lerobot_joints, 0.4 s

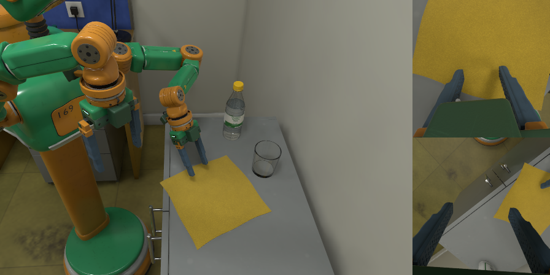R joints 141 -2 -128 44 -29 106 -143, 376 -50 292, 0 0 -100, 0 100 0, 80. L joints 69 65 -77 134 55 -82 70, 376 195 43, 44 0 -90, 2 -100 1, 50. Torso joints 726. Camera 761 -264 738, -45 57 -69, 76 65 5
{"right_j1.pos": 141.4, "right_j2.pos": -2.4, "right_j3.pos": -127.9, "right_j4.pos": 43.7, "right_j5.pos": -29.5, "right_j6.pos": 106.3, "right_j7.pos": -143.1, "right_grip.pos": 100, "left_j1.pos": 68.5, "left_j2.pos": 65.4, "left_j3.pos": -76.8, "left_j4.pos": 133.7, "left_j5.pos": 55.0, "left_j6.pos": -81.5, "left_j7.pos": 70.0, "left_grip.pos": 63, "t1.pos": 725.9}

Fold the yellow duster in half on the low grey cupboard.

{"right_j1.pos": 141.4, "right_j2.pos": -2.5, "right_j3.pos": -127.8, "right_j4.pos": 43.5, "right_j5.pos": -29.5, "right_j6.pos": 106.4, "right_j7.pos": -143.1, "right_grip.pos": 100, "left_j1.pos": 74.9, "left_j2.pos": 56.3, "left_j3.pos": -73.7, "left_j4.pos": 123.9, "left_j5.pos": 59.0, "left_j6.pos": -94.6, "left_j7.pos": 82.3, "left_grip.pos": 63, "t1.pos": 725.5}
